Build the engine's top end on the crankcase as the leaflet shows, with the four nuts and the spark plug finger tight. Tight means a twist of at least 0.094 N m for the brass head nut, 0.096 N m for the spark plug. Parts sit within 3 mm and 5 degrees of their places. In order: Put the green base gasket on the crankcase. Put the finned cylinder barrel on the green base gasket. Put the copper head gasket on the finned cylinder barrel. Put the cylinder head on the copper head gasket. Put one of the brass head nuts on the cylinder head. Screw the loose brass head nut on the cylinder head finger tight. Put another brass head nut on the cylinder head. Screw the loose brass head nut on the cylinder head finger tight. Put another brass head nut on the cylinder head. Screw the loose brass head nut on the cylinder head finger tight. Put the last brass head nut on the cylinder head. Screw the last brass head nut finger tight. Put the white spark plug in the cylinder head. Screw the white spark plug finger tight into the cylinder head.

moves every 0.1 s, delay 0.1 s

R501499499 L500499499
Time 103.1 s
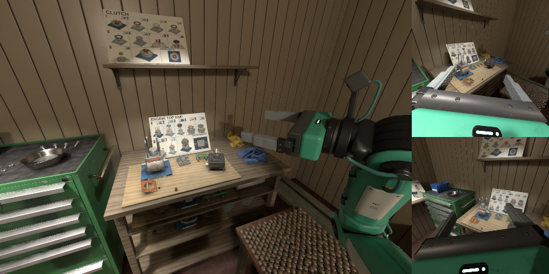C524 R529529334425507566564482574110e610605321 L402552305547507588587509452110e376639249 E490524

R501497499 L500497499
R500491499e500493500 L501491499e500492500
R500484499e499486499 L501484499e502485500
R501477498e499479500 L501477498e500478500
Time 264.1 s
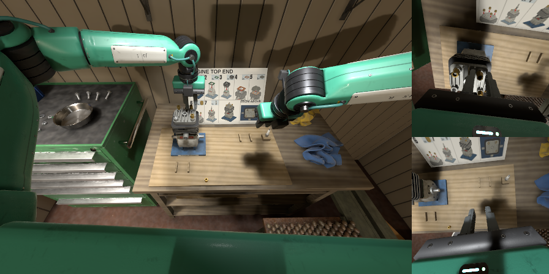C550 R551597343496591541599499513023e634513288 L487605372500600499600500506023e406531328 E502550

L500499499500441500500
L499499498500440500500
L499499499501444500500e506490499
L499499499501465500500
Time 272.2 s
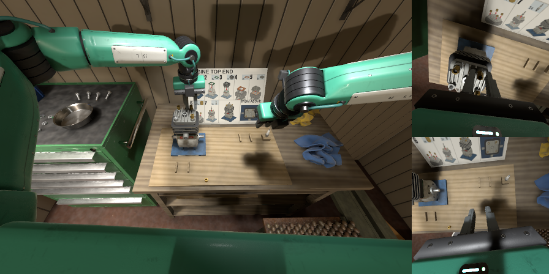C550 R551597343496591541599499513023e634514288 L487605372500600499600500509023e406531328 E502550

L500499499
hold
L500499499500504500500
L500499499500523500500
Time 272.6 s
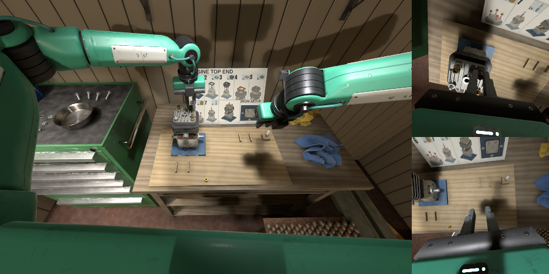C550 R551597343496591541599499513023e634514288 L487605373500600499600500510012e406531328 E502550

L500500499500543500500
L500500499500553500500e500508502
L500500499500555500500
L500500499500555500500
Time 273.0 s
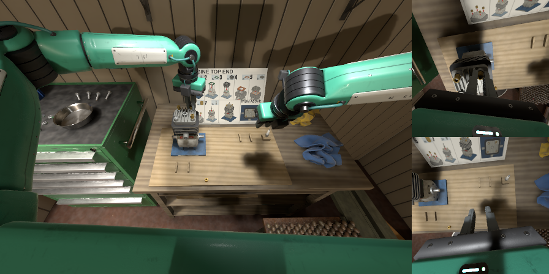C550 R551597343496591541599499513023e634514288 L487605373500600499591500459012e406533329 E502550

L499500499500555500500
L499500499500556501500
L500500499500556501500e502506502
L500500499500555501500
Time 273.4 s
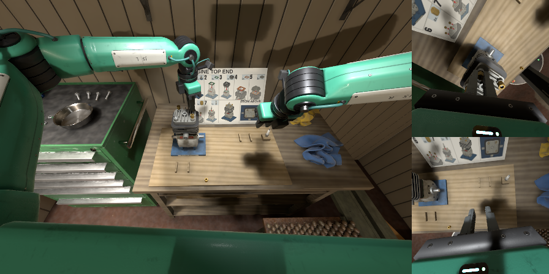C550 R551597343496591541599499513023e634513288 L487605372500600499533499406012e405537329 E502550

L500500499500555500500
L500500499499555500500
L500500499499555500500
L500500499500556500500e500505501
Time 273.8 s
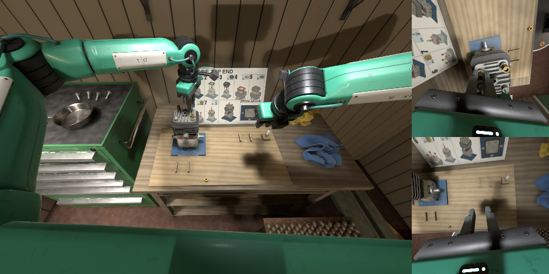C550 R551597343496591541599499513023e634513288 L487605372500600499455499411012e404539330 E502550

L500500499500554500500
L500500499500547500500
L500500499500537500500
L500500499500522500500
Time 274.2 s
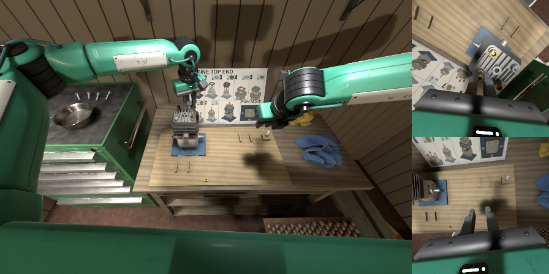C550 R551598343496591541599499513023e634514289 L487605372500600499406500466012e404542330 E502550

hold
hold
hold
L500500499500501500511
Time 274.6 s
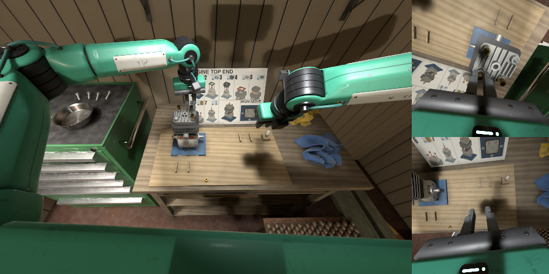C550 R551598343496591541599499513023e634514289 L487605372500600499401500484012e404542330 E502550

hold
hold
hold
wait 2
L499496499500500500508
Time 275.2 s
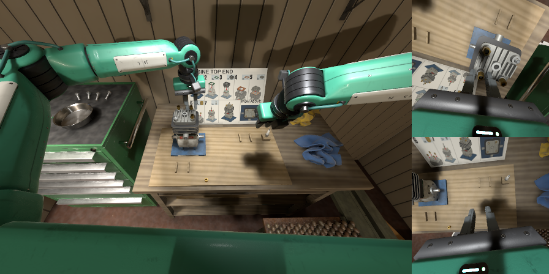C550 R551598343496591541599499513023e634514288 L487605372500600499401500485023e404542330 E502550

L500492497500499500500
L502488491500494500500
L504485483500488500500
L507483472501479500500
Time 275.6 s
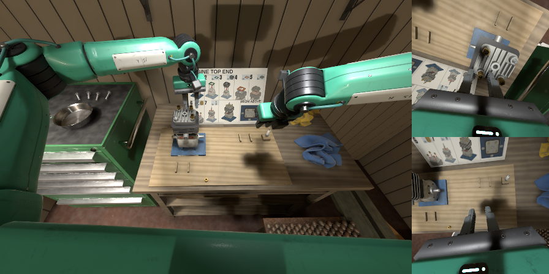C550 R551598343496591541599499513023e634514288 L488603371500600499402500482031e404541330 E502550

L509484462501472500500e498484496
L510491458500467500500e498486496
L510500458500464500500e501491498
L509514462500462500500e501498500
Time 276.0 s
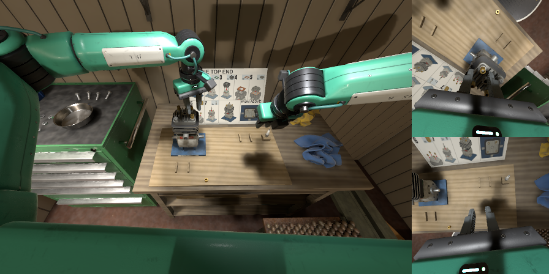C550 R551597343496591541599499513023e634514289 L491597357500600500415500447031e403535328 E502550

L508525466500462499500e505505503
L507536470499462499500e506511505
L507541472499462499500e508513506
L506543473500462500500
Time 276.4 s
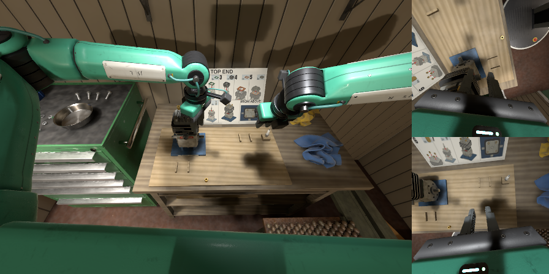C550 R551598343496591541599499513023e634514289 L495607343500600499456499410031e404536329 E502550

L506543473501463500500
L506543473501463499500
L507543473500462499500
L507543473500462499500
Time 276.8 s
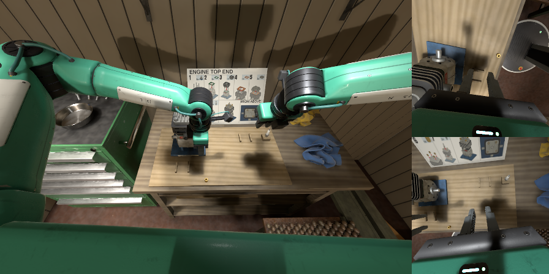C550 R550598343496591541599499513023e634514289 L498625331499600499509499400031e408543332 E502550

L506543474500463500500
L505539476501467500500e516527505
Re499501502 L504533479501471500500e513523504
L503522485500479499500
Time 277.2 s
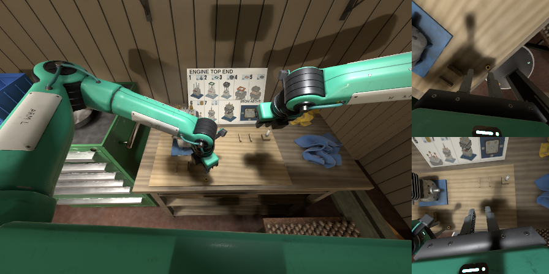C550 R550597343496591541599499513023e634513288 L500642320499600499558499419031e414553335 E502550

L502513491500487499500
L500508495500494500500
hold
hold
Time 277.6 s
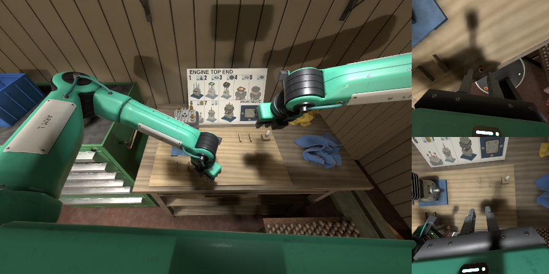C550 R551598343496591541599499513023e634514289 L502650316500600499575499433031e417560335 E502550

hold
L499499499
hold
L500501499500499500500
L500502499500498500500
L500505498500497500500
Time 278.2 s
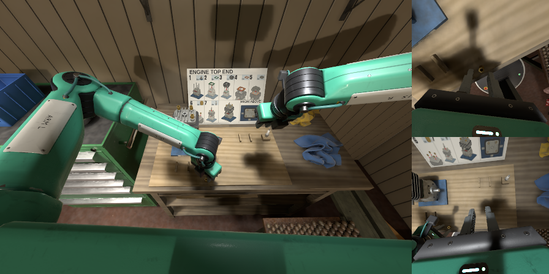C550 R550598343496591541599499513023e634514289 L502650316500600499575499434031e417560335 E502550

L500508498500496500500
L500512498500496500500
L500514499501496499500
L500515499
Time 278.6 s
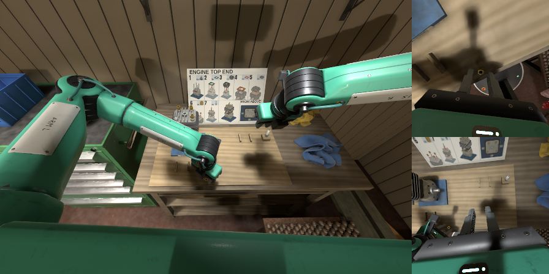C550 R550598343496591541599499513023e634514289 L502654316499600498578499438031e418563335 E502550

L500513499500499500500
L499509499
L499504500
L499503499
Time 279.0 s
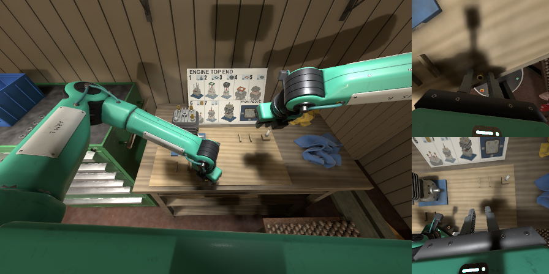C550 R551598343496591541599499513023e634514289 L502659316500600499580499440031e418567335 E502550

hold
hold
L499503499500500500469
hold
hold
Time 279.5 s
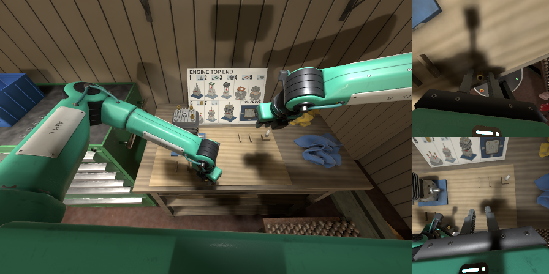C550 R551598344496591541599499513023e634514289 L502659316500600498580499440031e418567335 E502550

hold
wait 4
L499500499
L498495500501498500500
L496485503501493500500e495489500
